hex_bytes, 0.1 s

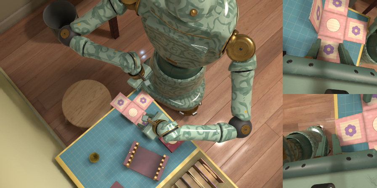R 32 1295 440, 39 88 -26, -63 6 -77, 14. L 12 1293 290, -48 79 39, 64 0 77, 48. Base. Camera 1310, 0 95 30, 100 0 0

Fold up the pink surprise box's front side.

80D8067CD800800800DF08008008008008008008FF800800800
